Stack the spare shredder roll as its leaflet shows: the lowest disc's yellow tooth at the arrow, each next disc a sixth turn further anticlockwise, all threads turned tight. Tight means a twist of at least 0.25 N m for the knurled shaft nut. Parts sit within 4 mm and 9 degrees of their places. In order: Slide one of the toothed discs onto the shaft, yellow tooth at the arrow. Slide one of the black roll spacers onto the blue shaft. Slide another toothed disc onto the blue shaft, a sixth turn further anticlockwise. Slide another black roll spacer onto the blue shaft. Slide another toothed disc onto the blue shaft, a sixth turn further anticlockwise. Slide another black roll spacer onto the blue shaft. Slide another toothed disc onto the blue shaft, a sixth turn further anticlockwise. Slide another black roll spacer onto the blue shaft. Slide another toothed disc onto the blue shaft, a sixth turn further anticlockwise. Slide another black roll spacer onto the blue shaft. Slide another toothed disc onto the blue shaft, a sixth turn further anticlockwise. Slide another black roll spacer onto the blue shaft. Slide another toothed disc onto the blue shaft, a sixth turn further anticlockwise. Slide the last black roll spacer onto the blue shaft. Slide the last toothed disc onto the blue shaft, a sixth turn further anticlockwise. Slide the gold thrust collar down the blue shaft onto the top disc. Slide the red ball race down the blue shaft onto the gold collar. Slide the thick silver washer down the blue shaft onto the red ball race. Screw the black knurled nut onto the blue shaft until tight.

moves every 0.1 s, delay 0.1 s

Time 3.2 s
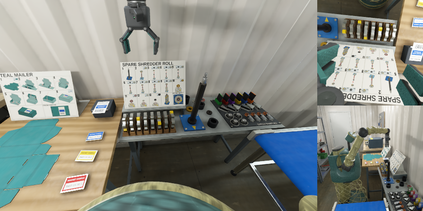C540 R483531377500600500400500510112e573467297

hold
R500497500
R500491500e500491500
R499483500e500482500
R499477499e500477500
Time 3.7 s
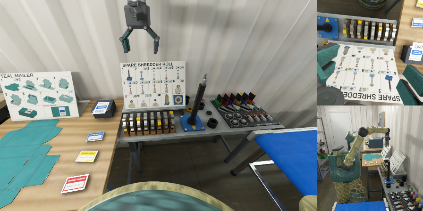C540 R483530377500600500400500510112e572468297

R499473499e499478499
R500475500e500479499
R500479500e500479500
R500480500e500479500
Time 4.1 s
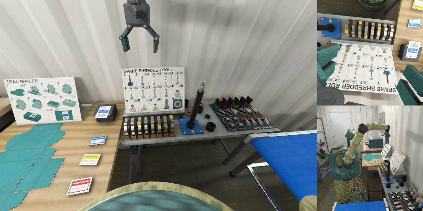C540 R483529377500600500400500510112e572467297

R500479500e500479500
R500481500e500479500
R500486500e501481501
Re501490501
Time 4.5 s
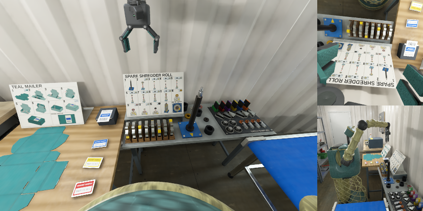C540 R483530377500600500400500510112e572467297

hold
hold
hold
hold
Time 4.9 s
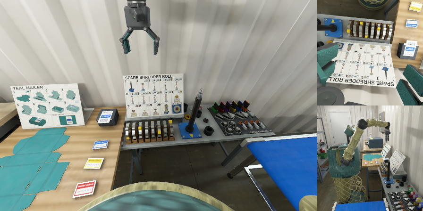C540 R483531377500600500400500510112e572467297

hold
B500500505
B499500513
B499500522
R498500499 B498500530
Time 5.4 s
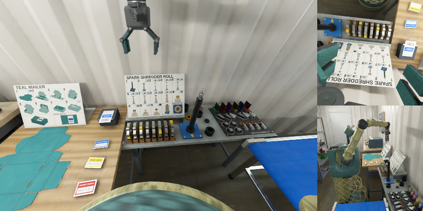C540 R483531377500600500400500510112e572467297

R498500500 B498500538
B497500546
B497500553
B496500559
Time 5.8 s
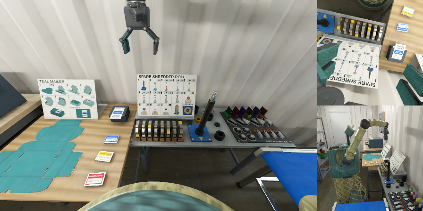C540 R483531377500600500400500510112e572467297

R499499500 B496500565
R499499499 B496500571
R498500500 B496500575
B495500579
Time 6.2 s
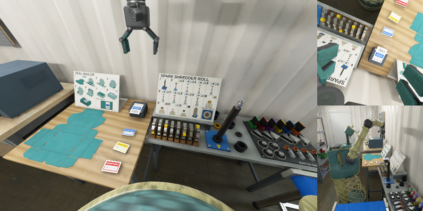C540 R483531377500600500400500510112e572466297

B495500582
B495500582
B495500583
B495500583
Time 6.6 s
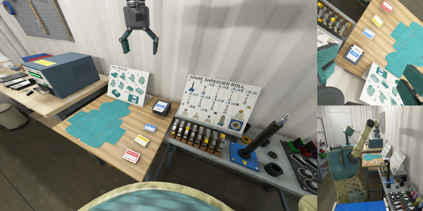C540 R482531377500600500400500510112e572467297

B495500583
B495500580
B495500577
B496500573
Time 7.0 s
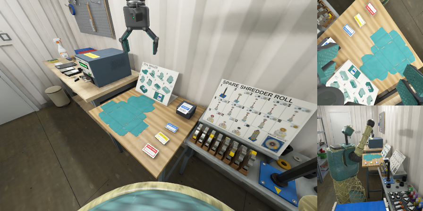C540 R482531377500600500400500510112e572467297

B496500568
B496500563
B496500557
B497500549
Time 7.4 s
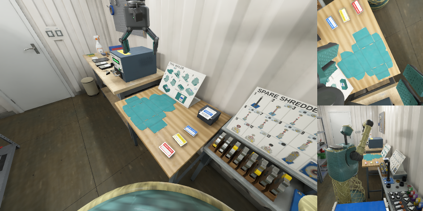C540 R483531377500600500400500510112e572467297

R501500499 B497500542
B498500535
B498500527
R501499500 B499500517
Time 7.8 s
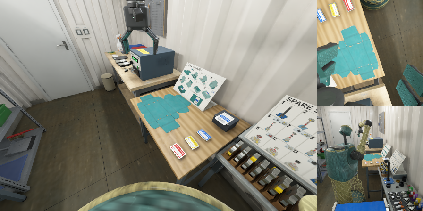C540 R483531377500600500400500510112e572466297

R502499500 B499500508
B497500499
B489500489
B479500478
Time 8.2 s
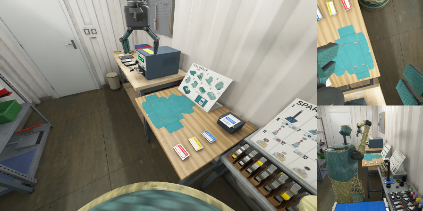C540 R483531377500600500400500510112e572466296

R501498496 B468501467
B458502457
B450502450
B443503444
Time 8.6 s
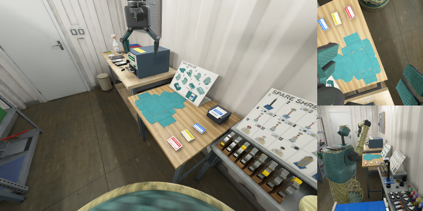C540 R483531377500600500400500510112e573466296

R499500499 B437503437
B434504434
B433504431
R500500500 B433504433
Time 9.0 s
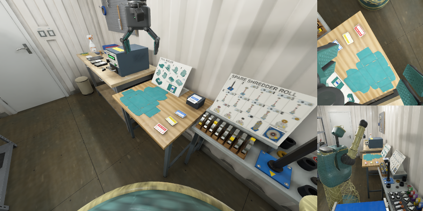C540 R484531377500600500400500510112e573467297

B435504436
B440504439
B446503445
B453502455
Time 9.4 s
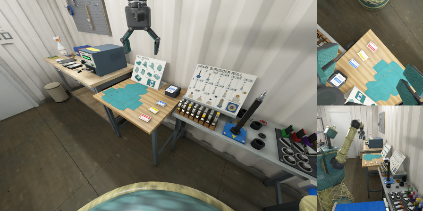C540 R484531377500600500400500510112e573467297

R497501502 B462502464
B473501472
B484501484
R498502502
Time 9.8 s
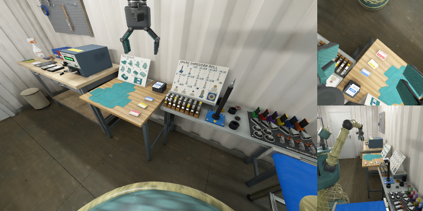C540 R483531377500600500400500510112e573467298

hold
hold
hold
R501498499
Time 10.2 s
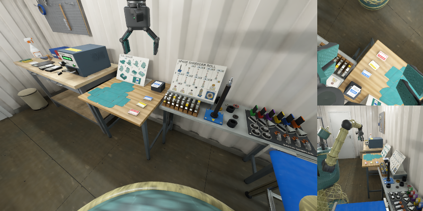C540 R483531377500600500400500510112e573466296

hold
hold
hold
hold
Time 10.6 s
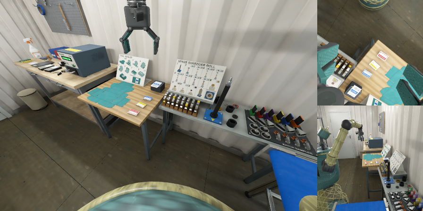C540 R483531377500600500400500510112e572466297

B500500500
R499500500
R498501501500500501500
R496502502501500503500
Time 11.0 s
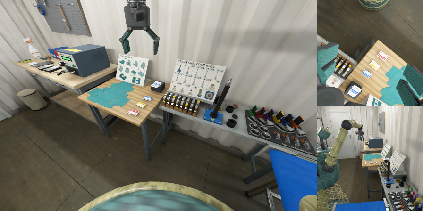C540 R483531377500600500400500510112e572466297

R495503503501501505500
R493504503501501506500
R491504504501501507500
R489505505502502508500
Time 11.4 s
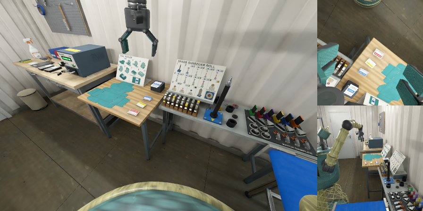C540 R480532379493600501401492511112e574467298

R488504506502502510500
R486503507502502512500
R485503508502503513500
R484503509502504514500
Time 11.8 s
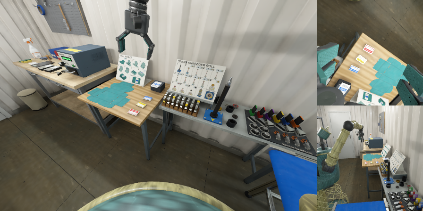C540 R475534381478597504404477514112e578469300

R483502509502504515500
R483500509502505517500
R483498511502506518500
R483496512502507519500
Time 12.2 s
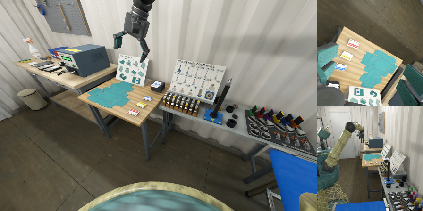C540 R467535385457590509412456519112e584472303

R484493513502507520500
R485491513502508521500
R488489515501509521500
R490486516501510522500
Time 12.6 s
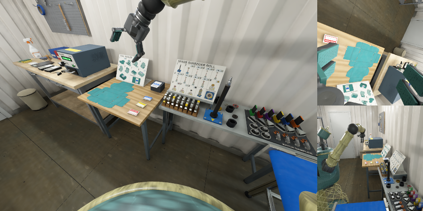C540 R460532391435574517431433527112e591477307

R493484518501511523500
R497482520500512523500
R502481521500513523500
R506480522500514524500
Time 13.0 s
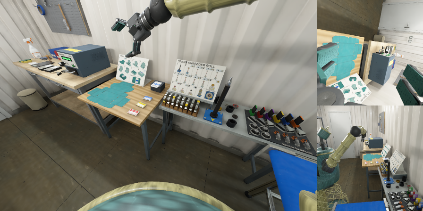C540 R458525399418550529461415536112e600483310

R512480522500515524500
R517481524499516524500
R522482524499516523500
R526485527497517523500
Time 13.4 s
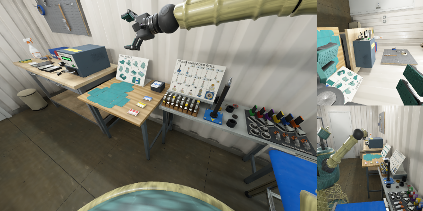C540 R463516409415521548501409542112e609490313

R526495533494518523500e516523513
R523511540489519521500e507525519
R519526544486519517500e499523522
R518534543484519514500e496522522
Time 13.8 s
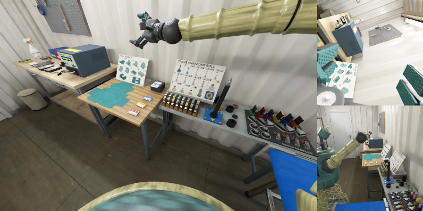C540 R474516424426504568540421547112e616498317

R521539539483519512500e495521521
R524546536482519511500e495521519
R527551534481520510500e495520518
R529555530480521509500e495519517
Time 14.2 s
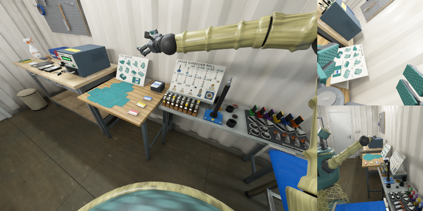C540 R483534441446512583565444551112e614508326

R531557524479521508500e495518515
R533559519478522509500e495517513
R536558516477523511500e496515512
R538557512477524512500e496514511
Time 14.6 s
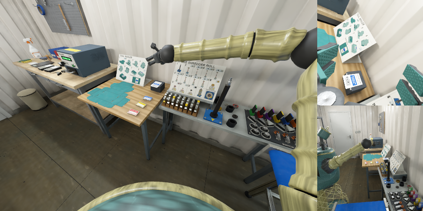C540 R497558451470534589586469541112e613516333

R537555507478524511500
R535554501479524510500
R532551497479523509500
R529549492480522508500
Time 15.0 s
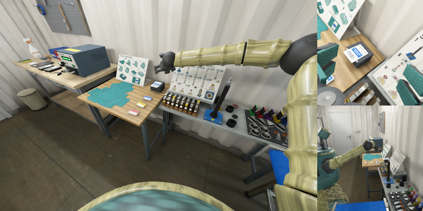C540 R513582453492558581599494514112e612523337

R526544490482520506500
R523541487483519505500
R519537486484517505500
R517532485486516504500
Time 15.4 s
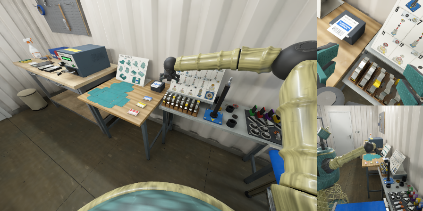C540 R523601449507577563599503485112e612528340

R515529484487514503500e497506504
R512524485488512502500
R509519487489511502500
R508516489491510502500
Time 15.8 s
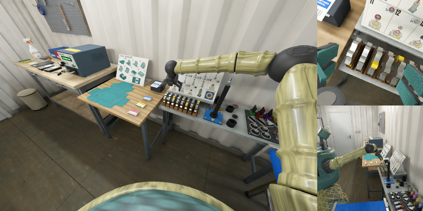C540 R529612443514588546594504466112e612531341

R506513490493508501500
R505510492495506500500
R503507494496504500500
R502504496497503501500
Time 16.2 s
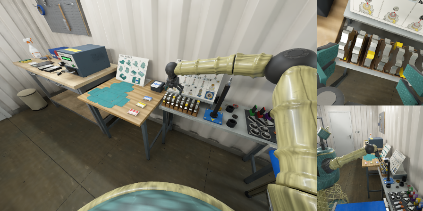C540 R532617439517592536589501455112e611534342

R501501499
hold
hold
hold
R501511503500500499460
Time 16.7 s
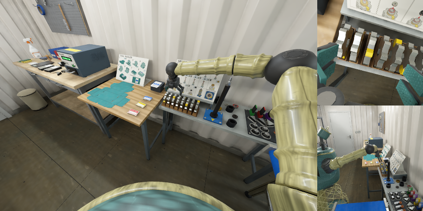C540 R533618438517593534589501454112e611534343

R503523507500500499460
R504531511500500500460
R505532511500500500460
R505528510500500500460
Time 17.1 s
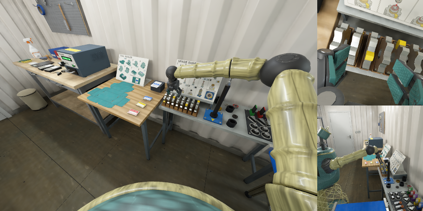C540 R534626441517593534589500454073e610539345

R503524508500499500470
R503517506
R502519506501499501471
hold
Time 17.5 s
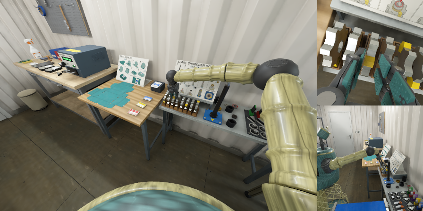C540 R535632445518592533589499454029e608543348

hold
R503518505
R503518505500500502500
hold
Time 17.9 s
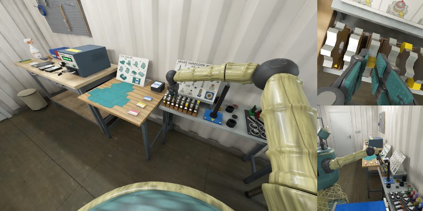C540 R535632445518592534589499454018e608543348

hold
R500503503500500500500
hold
hold
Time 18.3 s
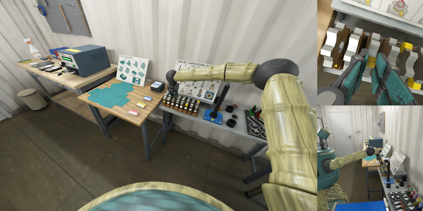C540 R535632444518593533589499454018e608542347

hold
hold
hold
R500501501500500500500
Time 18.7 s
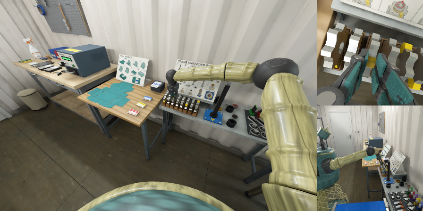C540 R534632444518593533588499453018e608542347

hold
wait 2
R500500500500500500500
hold
hold
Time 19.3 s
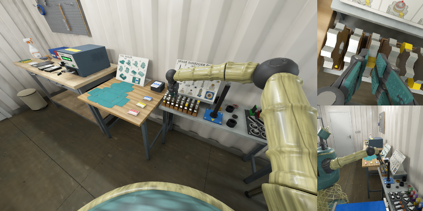C540 R534632444519593533588499453018e608542347

hold
R500500500500500500510
hold
hold
hold
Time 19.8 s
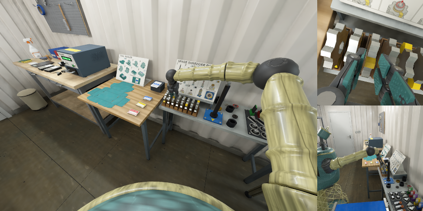C540 R535632444518593533588499453028e608542347

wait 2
R502517503502499502500
R505532505503498502500
R505528504
R502510502501500501472
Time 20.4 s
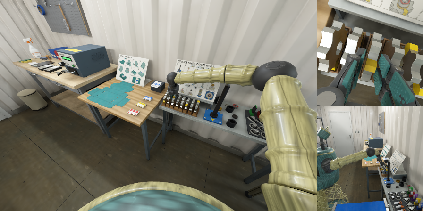C540 R536639445517592535589501454028e609546348

R499500500
hold
hold
R500501500500500500510
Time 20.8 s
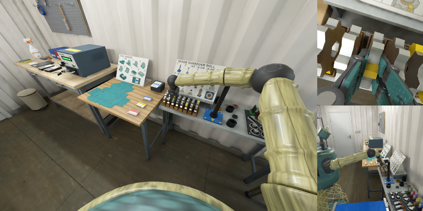C540 R536641446516592535589502454018e609547348

hold
hold
hold
R499495498
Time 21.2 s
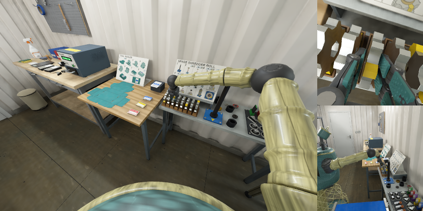C540 R536642446516592535589502454028e609547348

R498488497499500499500
R498486497
R499491498
R500497499500500499472
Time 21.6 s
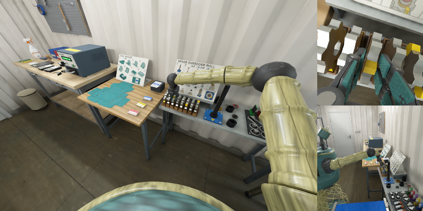C540 R536638445517592535589501454028e609545347

hold
hold
hold
hold
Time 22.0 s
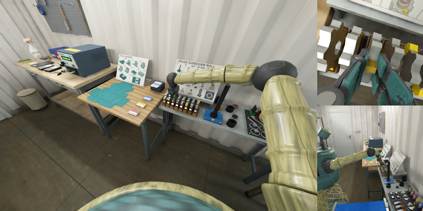C540 R536637445517592535589500454018e609544347

hold
R500488500
R500475500
R500454500
R500437497501499498500
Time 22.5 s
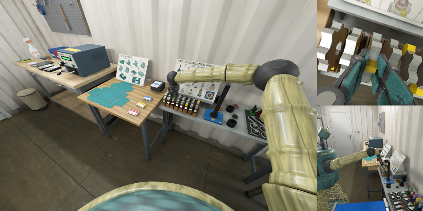C540 R536634444517593534589500454018e609542346

R504430494502498495500
R507433491502496492500
R513436487502493488500e504464481
R518438483503491484500
